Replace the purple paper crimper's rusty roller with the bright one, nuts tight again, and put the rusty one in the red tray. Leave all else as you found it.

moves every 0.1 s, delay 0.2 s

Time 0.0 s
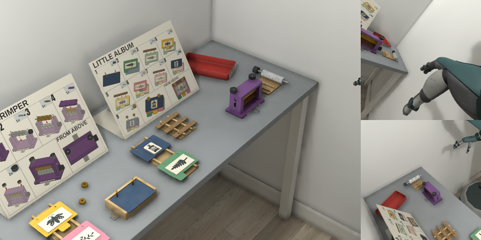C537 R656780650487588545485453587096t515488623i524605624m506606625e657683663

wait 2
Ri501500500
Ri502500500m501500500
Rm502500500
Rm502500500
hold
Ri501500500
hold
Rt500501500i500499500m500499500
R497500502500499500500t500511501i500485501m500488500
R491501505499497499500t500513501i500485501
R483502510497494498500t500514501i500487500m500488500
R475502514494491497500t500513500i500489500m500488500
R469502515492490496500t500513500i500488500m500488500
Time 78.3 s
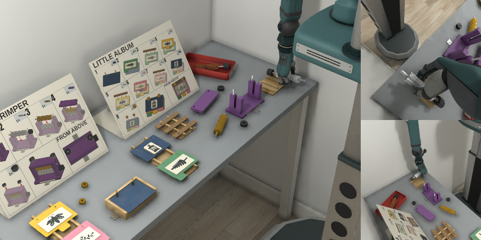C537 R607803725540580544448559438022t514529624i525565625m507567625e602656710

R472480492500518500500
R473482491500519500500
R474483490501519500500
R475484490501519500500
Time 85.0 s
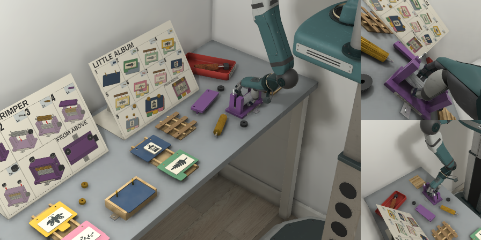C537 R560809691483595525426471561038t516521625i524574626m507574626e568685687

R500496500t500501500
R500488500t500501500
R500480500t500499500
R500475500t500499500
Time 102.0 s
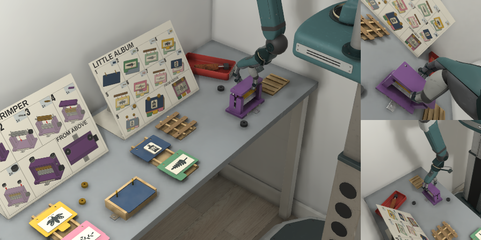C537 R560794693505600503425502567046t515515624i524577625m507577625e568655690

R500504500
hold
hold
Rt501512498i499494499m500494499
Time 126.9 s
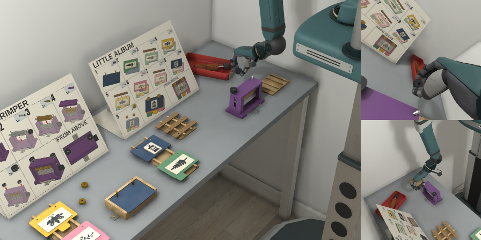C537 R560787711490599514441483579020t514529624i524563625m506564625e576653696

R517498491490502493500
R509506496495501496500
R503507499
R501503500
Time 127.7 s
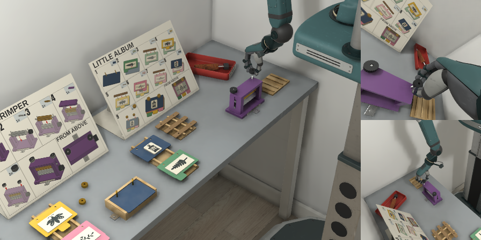C537 R568786707500600500442500582020t514529624i524563625m506564625e579647697

R500509499
R500508499
R500508500
R500508500
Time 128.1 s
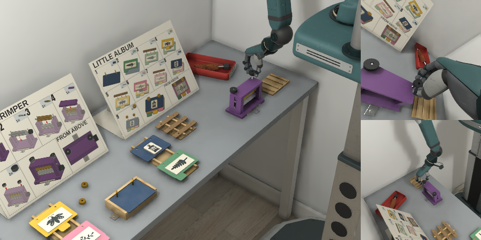C537 R567789707500600500442500582020t514529624i524563625m506564625e578650698

hold
Rt504515496
hold
hold
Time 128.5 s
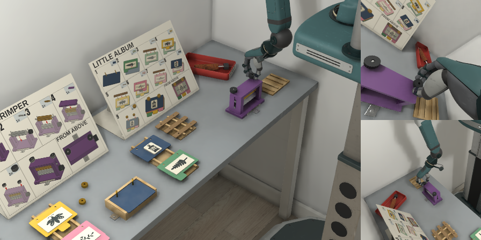C537 R567791707500600500442500582021t514529624i525564626m506565625e578652698

Rt502507498i499495499m500497499
Rt499500500i500499500m500499500
Rt500498500i500502500m500502500
Rt500496500i500504500m500504500
Rt500496500i500504500m500504500
Rt500497500m500503500
Ri500502500m500501500
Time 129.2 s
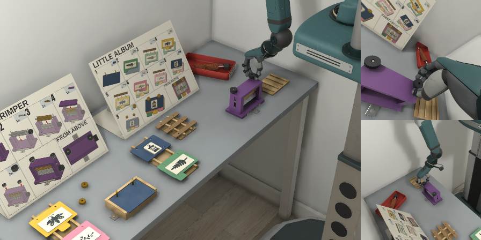C537 R567791707500600500442500582028t514525624i525568626m506568625e578652698

Rt501500500i499501500
R496500497500499500500t501500500m501500500
R488500491500496500500
R488500485500494500500
R497500481
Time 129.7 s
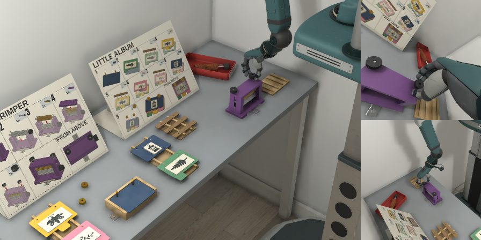C537 R565791705500600500440500580031t515524624i524569626m506569625e576652696

R509500488500500500500
R518500504500505500500
R524501514499508500500
R530501517499510500500m497490498
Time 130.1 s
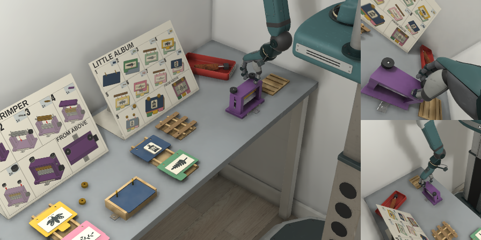C537 R567791701500600501439499579035t515524624i524569626m509578627e576653696

R522501520499508500500i499497499m497487497
R502501527i497489498
R483500522500499500500i498491498m501500500
R476500504500495499500i500498500m501502501
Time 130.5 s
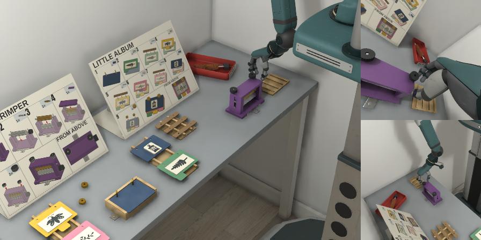C537 R573792710500600500448500585030t515524624i524571625m505568625e583652701

R476500488500492500500i500501501
R475499483500491500500
R483499479500493501500t510507500i500501500
R501500474t509510500
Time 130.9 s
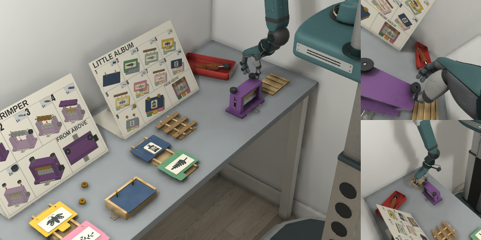C537 R562791707501600500438500579037t512518625i523570626m507569626e576651696

R519501479500501500500t503504500
R525500498500505500500t499500500
R526500512500508500500
R529501516499510500500m498490498
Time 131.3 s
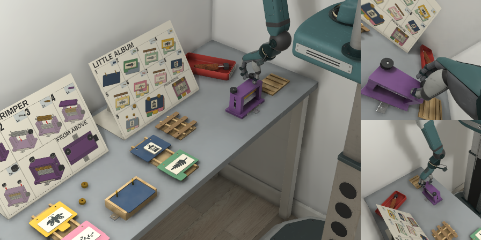C537 R568791702500600501440499580036t516525625i524570625m509580628e576653696

R521501520499508500500m498487497
R502501527i498489499
R484500522500499500500i499492499m500500499
R476500503500495499500i500498500m500502501
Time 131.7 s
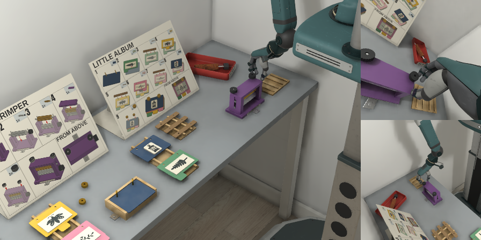C537 R573792710500600500448500585030t515524624i524571626m506568625e583652701

R475500488500492500500i500501500m500502501
R474499483500491500500
R483500479500493501500t509507500
R501500473t508510499
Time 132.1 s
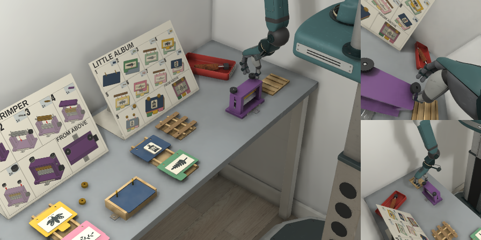C537 R562791707500600500438500579037t512518625i524570625m506570626e576651696

R519501479500501500500t503504500
R525500498500505500500t500501500
R526500512500508500500t498499500
R529501516499510500500m498490497
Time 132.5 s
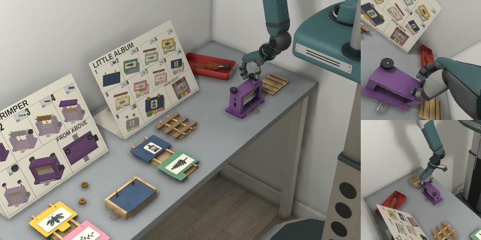C537 R568791702500600501440499580036t516525624i524570625m508580628e576653696

R521501520499508500500m498487497
R502501527i497489499
R484500522500499500500i498491499m500499500
R476500504500495499500i500498500m501502501
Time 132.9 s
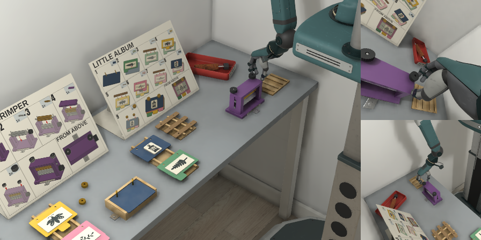C537 R573792710500600500448500585030t515524624i524571626m506568625e583652701

R475500488500492500500i500501500
R474499483500491500500i501502500
R483500479500493501500t510507500m500501500
R502500474t508510500
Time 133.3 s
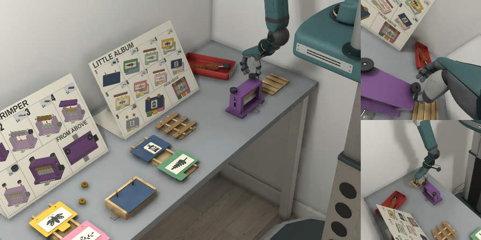C537 R562792707500600500438500579037t512518625i524570625m507569626e576651696

R519501479500501500500t503505500
R525500497500505500500t499501500
R525500512500508500500t498499500
R529501516499510500500m498490498
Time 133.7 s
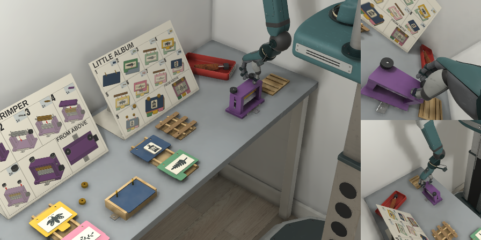C537 R567792702500600500439500580034t517525625i524570625m509579627e576653696

R521501520499508500500m498487497
R502501527i497489499
R484500522500499500500i498491499m500499500
R476500503500495499500i499498500m500502501
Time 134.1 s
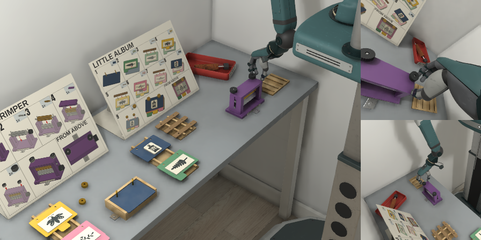C537 R573792710500600500448500585030t515524625i524571625m506568625e583653701

R475500488500492500500i500501500
R474499483501491500500
R483499480501493501500t510507500
R501500474t508510499
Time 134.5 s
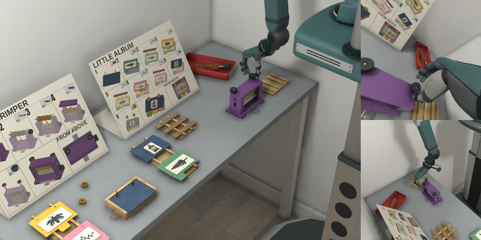C537 R562792707500600500438500579037t512518625i524570625m506570626e576652696

R519501479499501500500t503504499
R525500497500505500500t499500500
R525500512500508500500m500498499
R529502516499510500500m498490497
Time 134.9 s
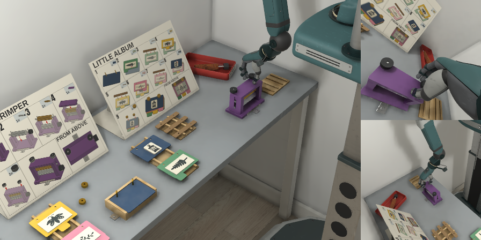C537 R567792702500600501439499580034t517525624i524570625m508579627e576653696

R526501512499508499500m498487497
R517501505i497490499
Ri498489499m500500501
R501500500500501500500i499492499
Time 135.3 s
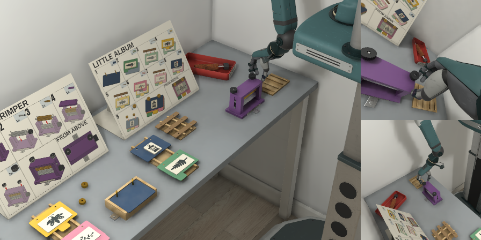C537 R575792707500600500448500585031t515524624i524572626m506567625e583653701

hold
R501500500m500501500
R495500507
R485500521500499500500i501500500
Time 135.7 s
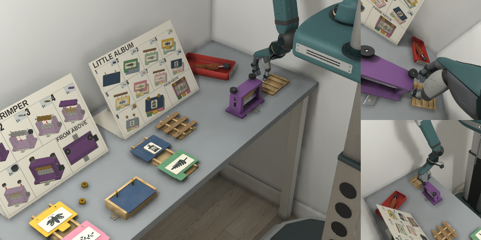C537 R576792707500600500448500586029t515524624i523566625m506569626e583654701

R477500520500497500500i501502500
R475500503500494500500i501504501
R475499487500492500500
R474499482500492500500
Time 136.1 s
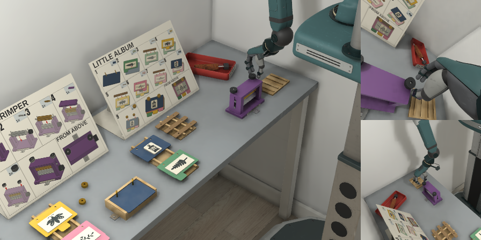C537 R567792711500600500443500582033t508521624i524568625m506570626e580652699

R482500479500493501500t510506500i500501500
R501500474t508510500
R519500479500501500500t503504500
R525500498500505500500t500501500
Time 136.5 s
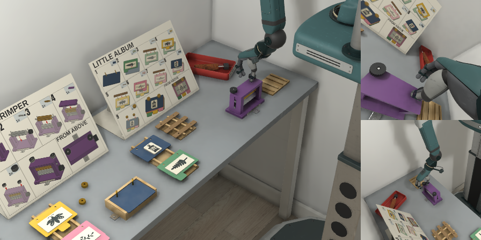C537 R562792703500600500437500578031t516523625i524569626m506570626e574653695

R526501512500508500500t498499500
R529501516499510500500m498490498
R521501520499508500500m499488497
R502501527i497489498
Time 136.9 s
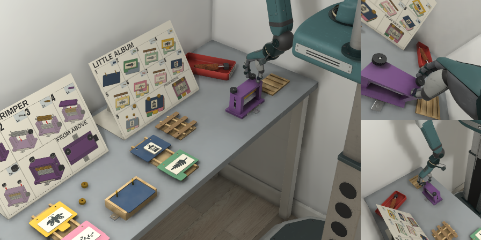C537 R572792706500600500446500584036t515524625i526578627m506571626e580653699

R484500522500499500500i498491499m500500499
R476500503500495500500i499498500m500502501
R475500488500492500500i500501500m500502501
R475500483500491500500t505501500
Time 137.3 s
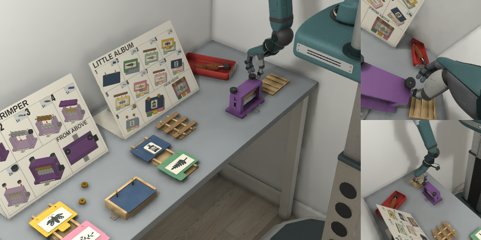C537 R568792712500600500445500584031t510523624i523568625m506569625e580652699

R483500480500493500500t510507500
R501500473t509511499
R518500478500501501500t503505499
R525500497500505501500t500501500
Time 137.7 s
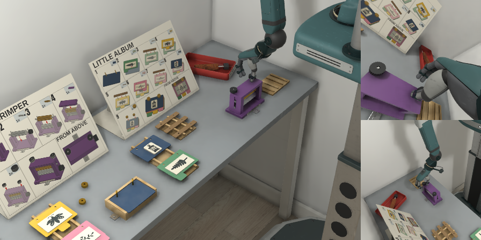C537 R564792701501600500437501578030t517525624i523569625m506570625e574653695

R526501512500508500500t498499500
R529502517499510499500t498498500m498491498
R521501520499508499500m498487497
R502501526i498490499
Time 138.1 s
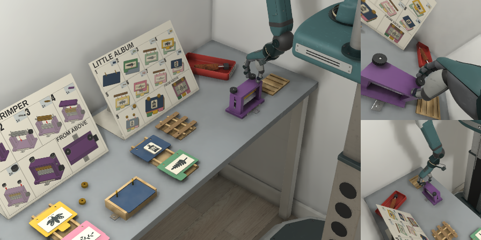C537 R572792706500600500446500584036t515524624i525578626m506571626e580654699

R484500521500499500500i499492499m500499500
R476500504500495500500i500499500m501502500
R475500489500492500500
R475499483500491500500t506501501
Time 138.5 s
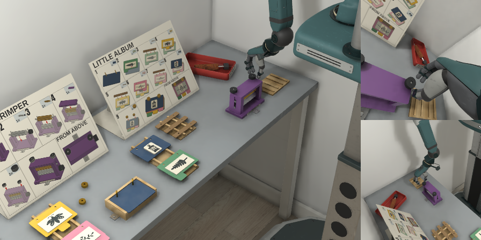C537 R567793711500600500444500583032t507521624i524569625m506569625e580652699

R483499478500493501500t512506501m500501501
R501500473t511511500
R518501479500501501500t504505499
R525500498500505500500t500501500
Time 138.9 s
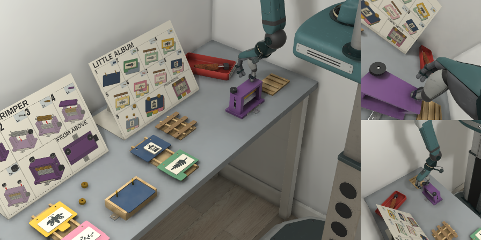C537 R562792703500600500437500578031t516523625i524569625m507570626e574653695

R526501512500508500500t498499500
R529502516499510500500t498499500m498491498
R523501516499508500500m497487497
R509501516i496491499m498491497
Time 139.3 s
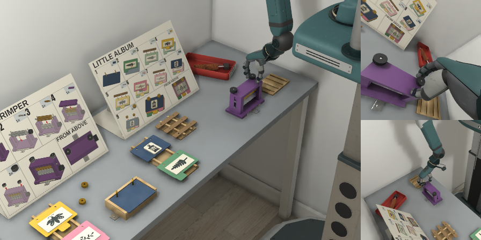C537 R572792706500600500446499584036t516524624i527579626m507572626e580654699

R493500509500499499500i497489498m500499499
R482501498500495499500t499500500i499496499m501502500
R483501492500495500500i501500500m501503501
R492500494500497500500i501501501
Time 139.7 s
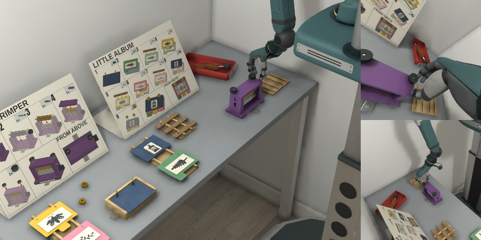C537 R569792708500600500444500583030t514524624i523568625m507569624e580653699

hold
Ri500501500
hold
hold
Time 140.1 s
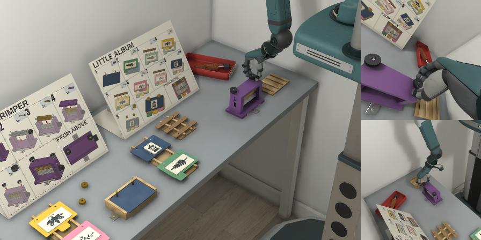C537 R568792707500600500442500582031t515524624i524570625m507570625e578653698

R500494500t500493500i500506500m500506500
R500486500t501478500i500518500m500518500
R502476498502500501500t500470500i500528500m500528500
R504469495504500503500t500471498i500528499m500529500
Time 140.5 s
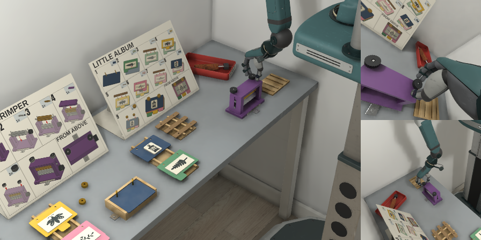C537 R568788706500600500442500582056t515511625i524582626m507582625e578650698

R507465490507500505500
R511464486510500507500i500507498
R513467483512500509500
R513472483513501509500i500501500
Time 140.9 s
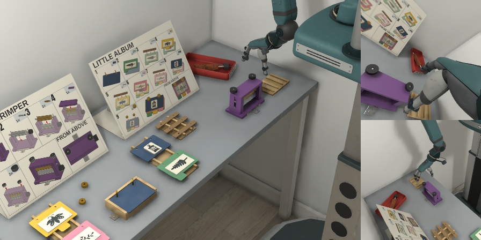C537 R570775703494599510443488581096t515488623i524605625m507606625e580641696

R511479486510500508500
R507486490507500505500
R504493495504500503500
hold
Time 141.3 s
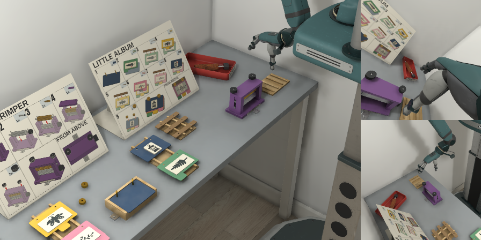C537 R574765698483595524445470578096t515487623i524606624m507606625e580644697

hold
hold
hold
hold
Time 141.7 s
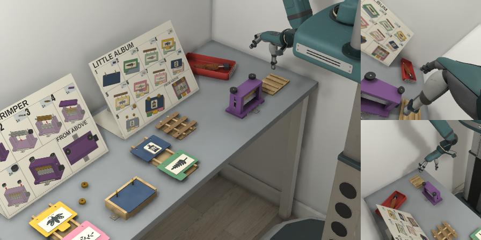C537 R575765698482595525446469578096t515487623i524606624m507606625e580645697

hold
hold
hold
hold
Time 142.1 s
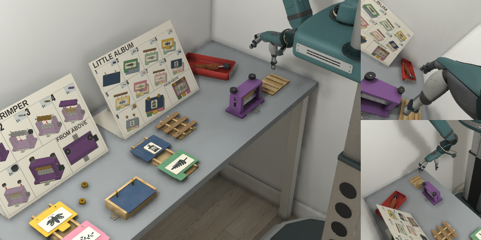C537 R575765698482595525446469578096t515487623i524606624m507606625e580645697

hold
hold
hold
hold
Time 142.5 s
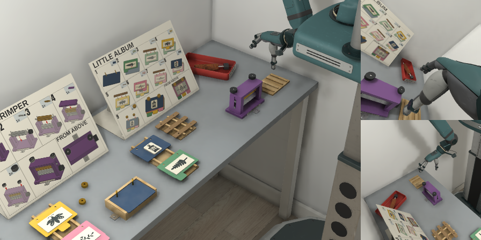C537 R575765698482595525446469578096t515487623i524606624m507606625e580645697

done
